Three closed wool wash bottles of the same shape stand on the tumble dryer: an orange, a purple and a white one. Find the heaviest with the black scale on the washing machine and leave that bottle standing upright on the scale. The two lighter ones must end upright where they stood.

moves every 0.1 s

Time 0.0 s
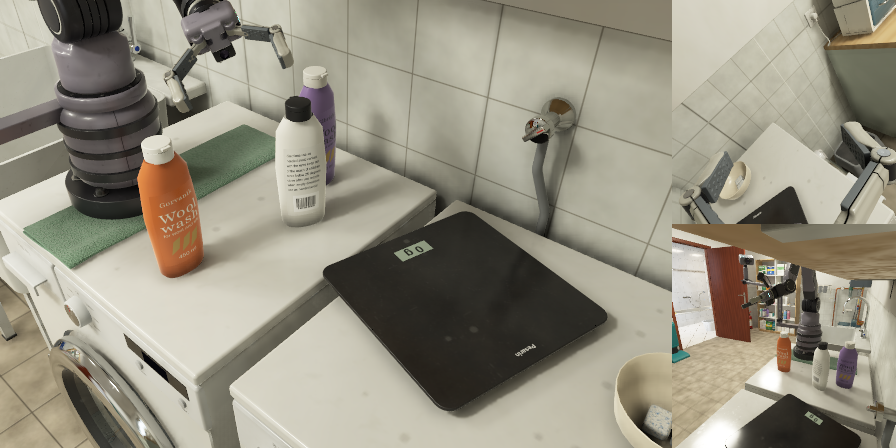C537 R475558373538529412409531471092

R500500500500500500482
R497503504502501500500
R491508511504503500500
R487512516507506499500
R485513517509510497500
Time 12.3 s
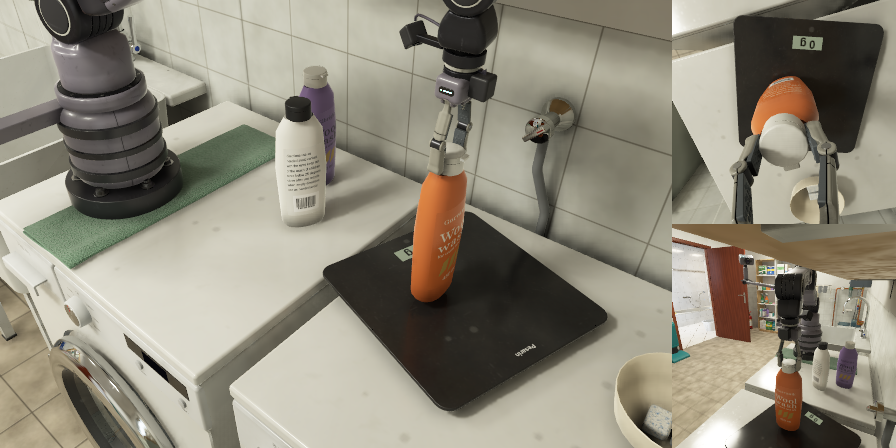C537 R532589398499600501562500578040

R501490500
hold
hold
R493499496
R486498491
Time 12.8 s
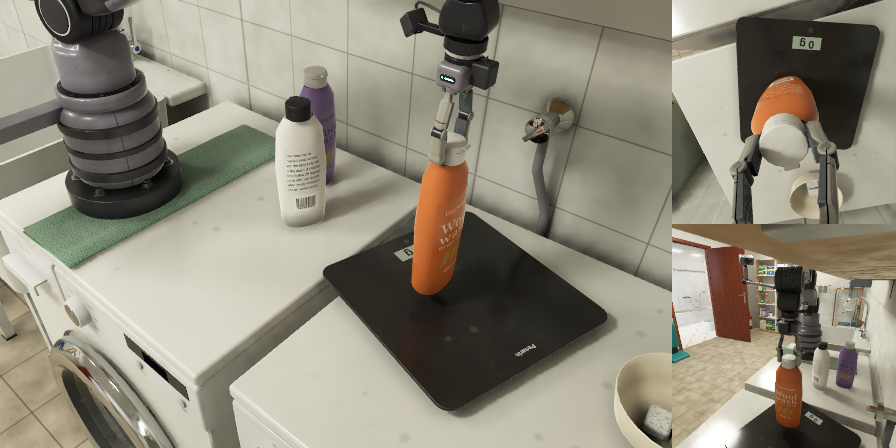C537 R531587398499600501562500578040

R478499486
R471500483
R466501485
R463502491
R458501500500501500500
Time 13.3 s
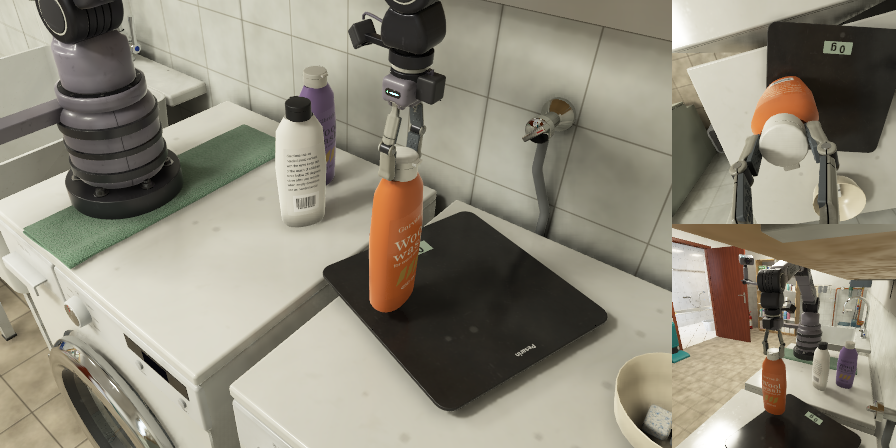C537 R515588390499600501562500578040

R454500509
R452500515500501501500
R452501519501501501500
R453500521501501500500
R453500521
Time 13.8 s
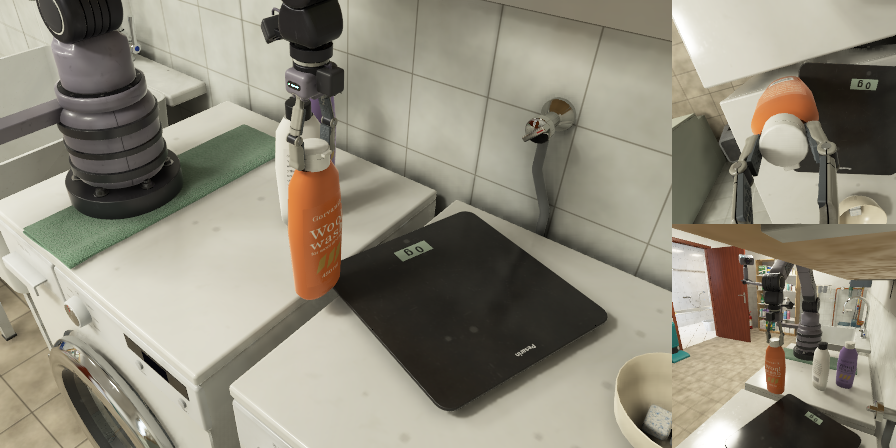C537 R489588397499600501564500577040

R453500521500501501500
R453500521500502501500
R453500521
R453500521501501500500
R454500521
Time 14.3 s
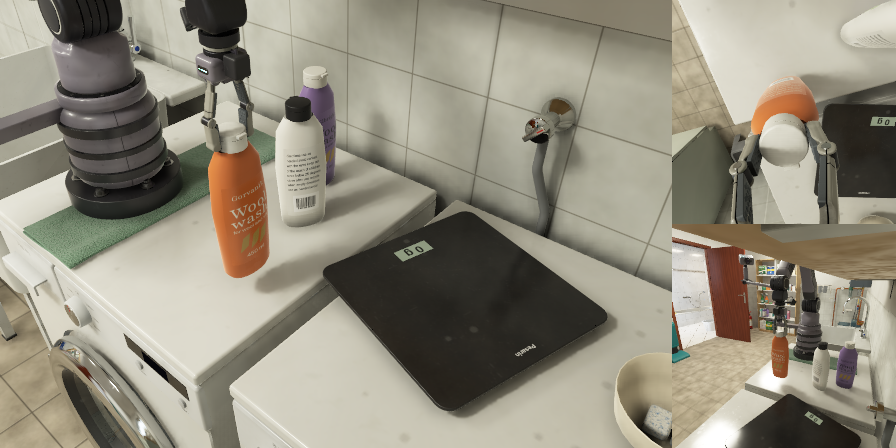C537 R462589408499600501566500575040

R454501521500501501500
R455503520500501501500
R459507518
R469512514
R479515510
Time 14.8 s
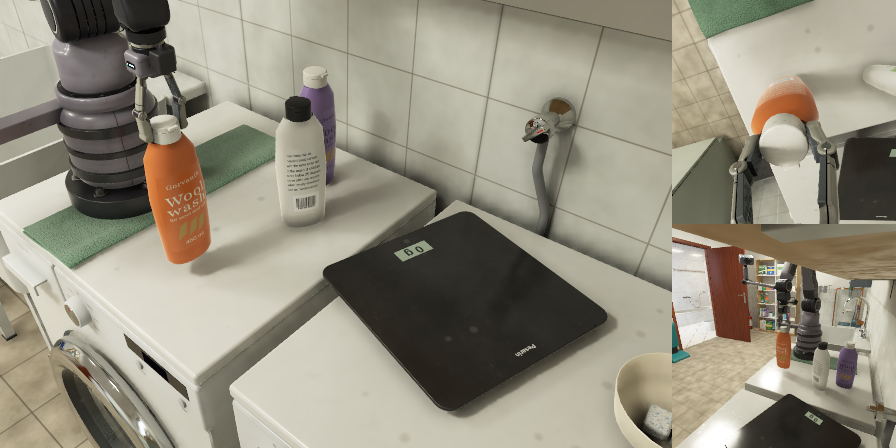C537 R439593417499600501567500575040

R489517505
R496517502
R499513500
R500508500
R500504500
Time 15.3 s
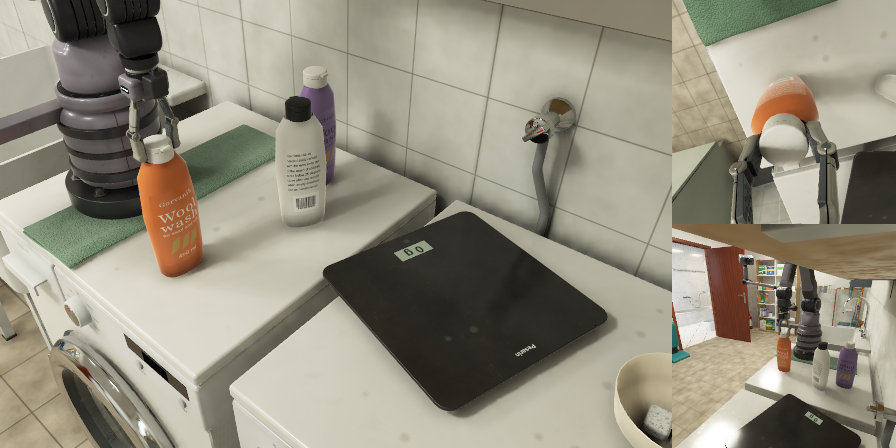C537 R436601419498600501567501575040

hold
hold
R500502500500501500534
hold
hold
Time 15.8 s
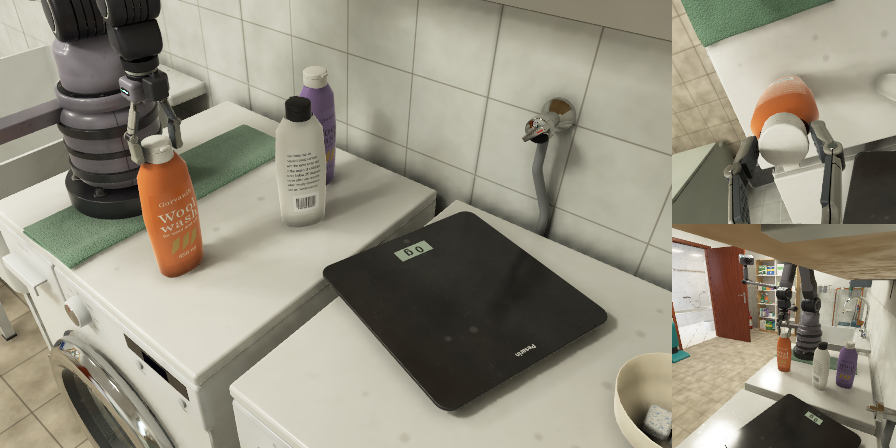C537 R436601419498600501567500574051

hold
hold
hold
hold
hold
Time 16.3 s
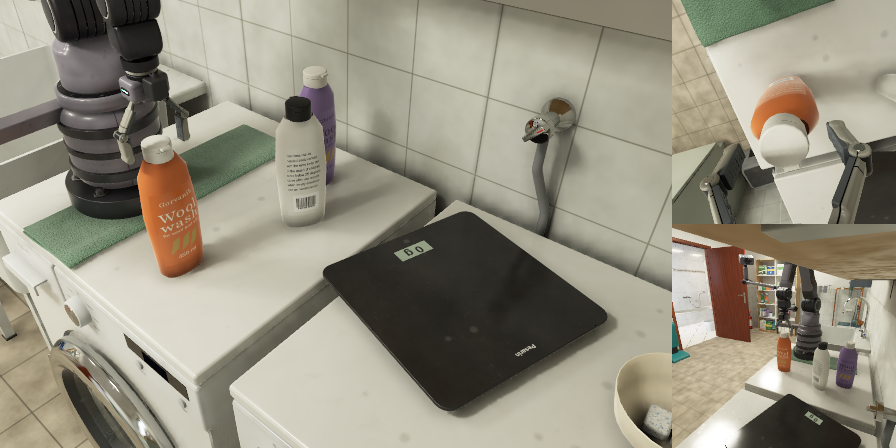C537 R436601419498600501567500574074

R501495500500501499500
R502485501499503499500
R507479507499503499500
R517478517502502499500
R522483523505505498500
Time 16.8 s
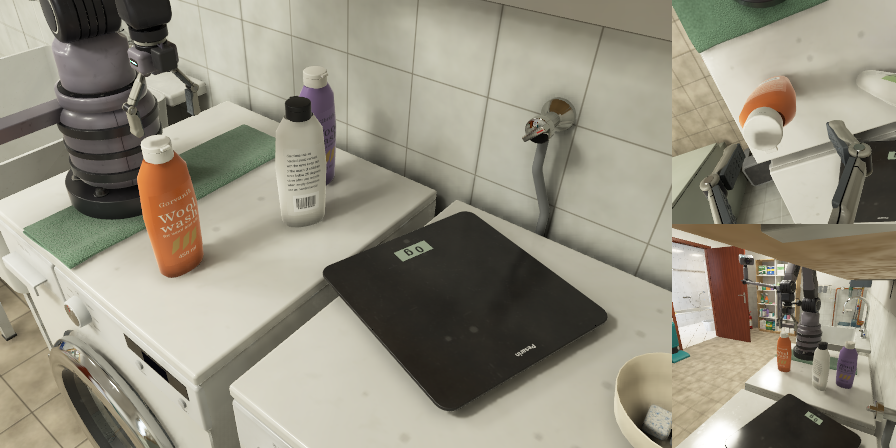C537 R441592424501600502571498571074

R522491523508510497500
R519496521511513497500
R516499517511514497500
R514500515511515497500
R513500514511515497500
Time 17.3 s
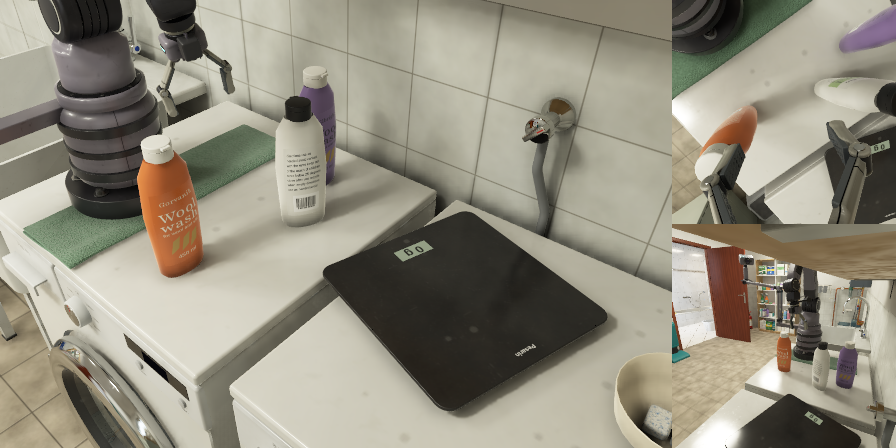C537 R450591434509597521586482548074

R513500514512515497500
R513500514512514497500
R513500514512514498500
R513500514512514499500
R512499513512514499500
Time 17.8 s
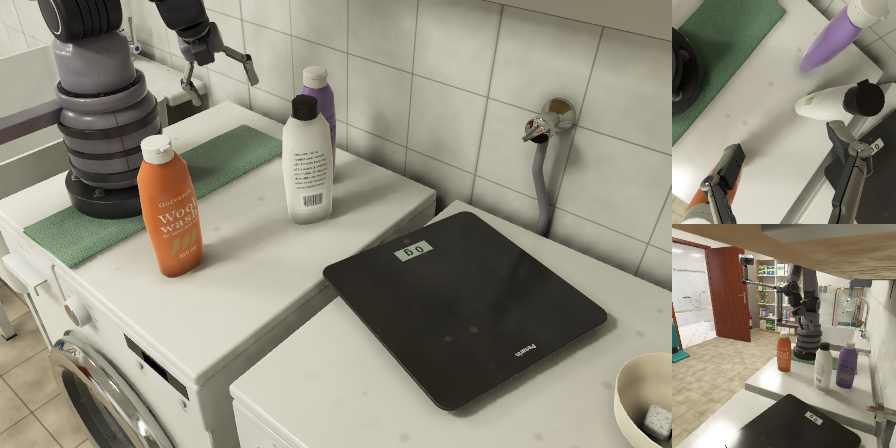C537 R458591442520590539594471518074

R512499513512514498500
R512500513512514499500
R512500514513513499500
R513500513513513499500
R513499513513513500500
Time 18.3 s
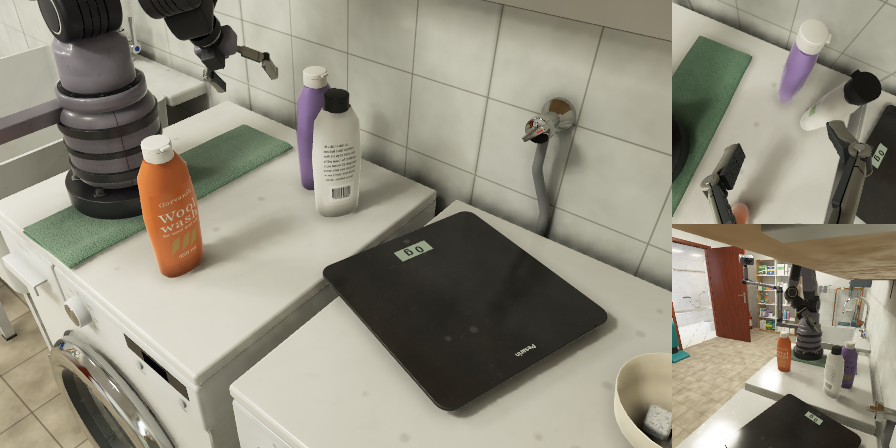C537 R464591450533579552594470486074

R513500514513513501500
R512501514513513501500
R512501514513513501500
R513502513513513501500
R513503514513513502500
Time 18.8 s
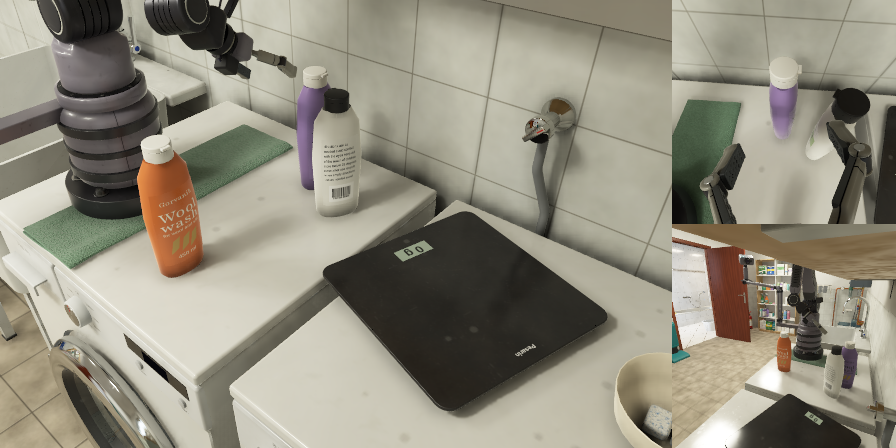C537 R471592458545565561588480456074

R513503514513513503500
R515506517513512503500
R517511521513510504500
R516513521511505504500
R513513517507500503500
